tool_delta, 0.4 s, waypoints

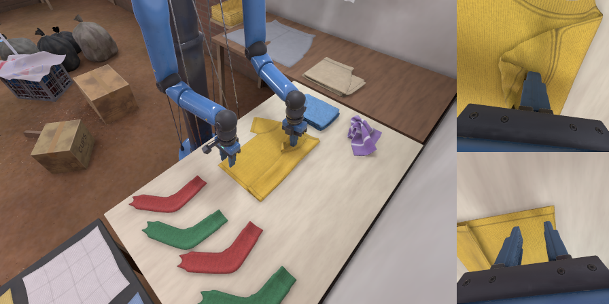R -16 755 555, 1 100 0, -69 0 72, 37. L 284 796 679, 15 98 -15, 68 -21 -70, 0. Base. Camera 1566, -1 78 62, 100 2 0

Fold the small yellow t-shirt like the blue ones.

R500500500 L505472494 B500500500
